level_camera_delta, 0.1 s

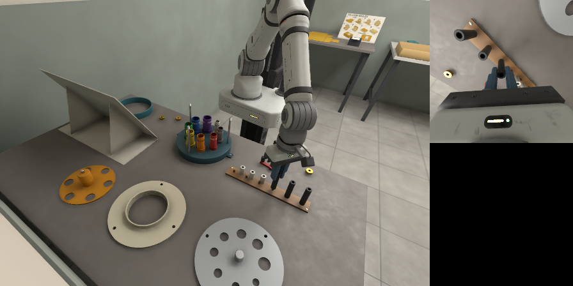R 224 494 454, 0 100 1, -94 0 -33, 17. Base. Camera 578, 3 63 77, 100 -5 0

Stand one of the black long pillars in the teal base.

R485470508500497500483 B500500500
